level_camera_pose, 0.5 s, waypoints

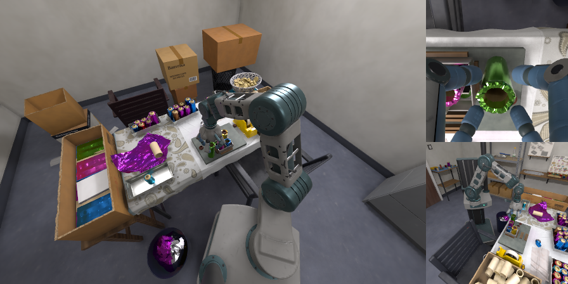R -11 636 440, 0 100 0, -96 0 27, 56, tips 0 -37 157, 38 0 158, 0 38 157, -38 0 157. Base. Head 19 54. Camera 765, 0 81 59, 100 0 0
R497659360500600500404500527056t500500500i500500500m500500500r500500500 B500500500 E500500

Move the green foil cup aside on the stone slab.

R497659360500600500404500527031t500513500i486500500m500487500r513500500
